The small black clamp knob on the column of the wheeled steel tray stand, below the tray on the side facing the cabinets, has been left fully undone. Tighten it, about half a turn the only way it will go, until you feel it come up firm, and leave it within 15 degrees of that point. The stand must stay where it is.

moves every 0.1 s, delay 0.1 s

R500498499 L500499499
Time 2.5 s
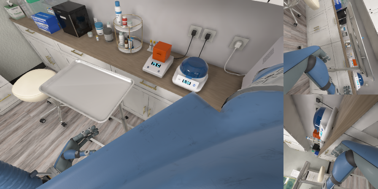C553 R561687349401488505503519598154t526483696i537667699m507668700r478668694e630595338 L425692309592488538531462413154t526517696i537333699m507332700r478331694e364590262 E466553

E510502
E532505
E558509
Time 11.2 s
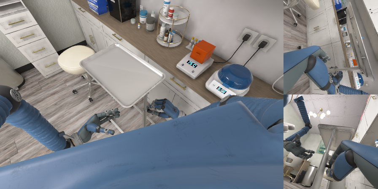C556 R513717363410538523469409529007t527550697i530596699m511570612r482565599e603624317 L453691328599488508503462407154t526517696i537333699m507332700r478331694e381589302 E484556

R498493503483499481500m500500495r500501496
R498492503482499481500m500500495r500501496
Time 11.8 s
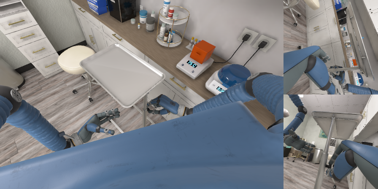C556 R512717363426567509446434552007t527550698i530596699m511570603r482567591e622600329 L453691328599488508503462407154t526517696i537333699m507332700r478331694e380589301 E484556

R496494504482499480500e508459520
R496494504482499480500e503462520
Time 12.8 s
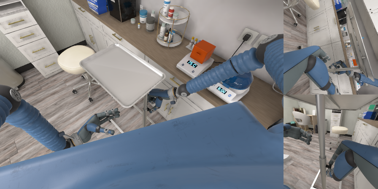C556 R511716363467589468428498569008t526549698i529596699m511572601r482569590e620572345 L453691328599488508503462407154t526517696i537333699m507332700r478331694e381589301 E484556

hold
hold
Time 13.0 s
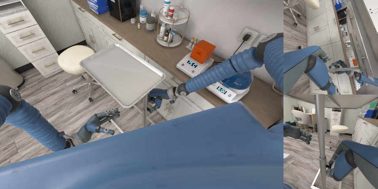C556 R511716363468589468428499569008t526550698i529596699m511572601r482569590e620572345 L453691327599488508503462407154t526517696i537333699m507332700r478331694e381589301 E484556

hold
hold
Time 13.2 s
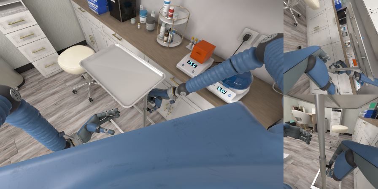C556 R511716364468589468428499569008t526550698i529596699m511572601r482569590e620572345 L453691328599488508503462407154t526517696i537333699m507332700r478331694e380589301 E484556

Rt503519494i503484495
Rt501505499i501496499
R500496498501499500500t500499500i500501500
R500496498502499502500t500498500i499502500
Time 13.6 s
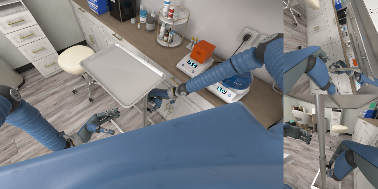C556 R511716364468589468428498569010t526549698i530597699m511572601r482569590e620572345 L453691328599488508503462407154t526517696i537333699m507332700r478331694e381589301 E484556

R501497496507499507500t500497500i499503500
R502498495512500512500t500495500i499505500m500499502r500499502
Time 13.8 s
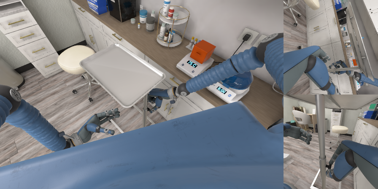C556 R512716364467589469427497569012t526547698i529599699m511572601r482569590e620572345 L453691328599488508503462407154t526517696i537333699m507332700r478331694e381589301 E484556

R504499493516500517500t500494500i499508500m500498508r500498508
R505500493518501519500t500496500i499507500m500499506r500498508e516534475
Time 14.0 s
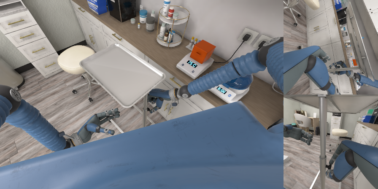C556 R511716363461589475427488568016t526544698i528602699m511572602r482568591e623574343 L453691328599488508503462407154t526517696i537333699m507332700r478331694e381589301 E484556

R505501494518501520500m500499511r500499509e508535478
R504502494518501520500i500502500m499501507r500499508e501538480
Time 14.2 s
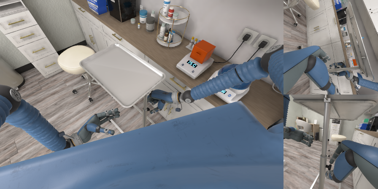C556 R512716363452586483430473566021t526542698i528607699m511571608r482566598e626579339 L453691328599488508503462407154t526517696i537333699m507332700r478331694e380589301 E484556

R504503494518500520500m499501506r500498507e495539482
R504503494518500520500m500500504
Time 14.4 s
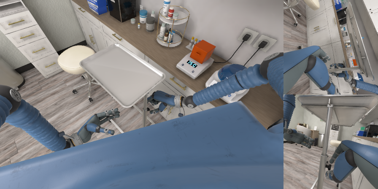C556 R512716363443582492433460563022t526541698i528608699m511570614r482566603e628584335 L453691328599488508503462407154t526517696i537333699m507332700r478331694e380589301 E484556

R504503494518500519500m500500504r500499502
R504504494518500519500r500500501
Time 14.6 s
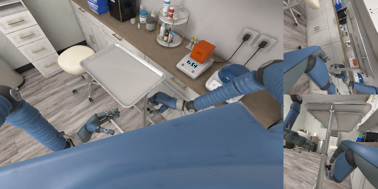C556 R512716363432574502440443556022t526541698i528608699m511570617r482564606e626593331 L453691328599488508503462407154t526517696i537333699m507332700r478331694e380589302 E484556

R503504494518500519500m500500503
R503505495518501519500
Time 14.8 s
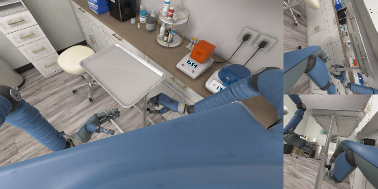C556 R512716363427568507445435552022t526541698i528608699m511570618r482564606e624597330 L453691328599488508503462407154t526517696i537333699m507332700r478331694e380589302 E484556

R503505495518501519500
R502505495518501519500
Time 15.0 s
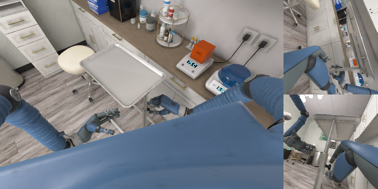C556 R513716363420558513452424545022t526541698i528608699m511570619r482565606e620604327 L453691328599488508503462407154t526517696i537333699m507332700r478331694e380589302 E484556

R502505495517501517500
R501505495515501515500
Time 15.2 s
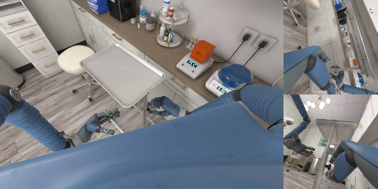C556 R513717363414548518461416537022t526541698i528608699m511570619r482565606e614613323 L453691328599488508503462407154t526517696i537333699m507332700r478331694e380589302 E484556

R500503496512501513500
R499502496508501508500
